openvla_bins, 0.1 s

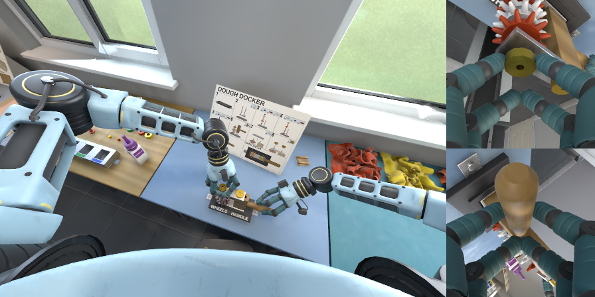R 148 213 585, -79 50 34, -26 24 -94, 20, tips 18 -20 131, 19 17 131, -19 6 130, -19 -5 131. L 4 141 530, 12 80 58, 94 -27 19, 23, tips 18 19 131, 19 -20 131, -19 -7 127, -19 8 127. Base. Camera 704, 0 -56 -83

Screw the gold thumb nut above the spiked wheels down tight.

128 128 128 128 128 128 11 128 128 128 128 128 128 128 128 128 128 128 128 126 127 128 127 152 164 18 128 128 128 128 128 128 128 128 128 128 128 128 128 128 128
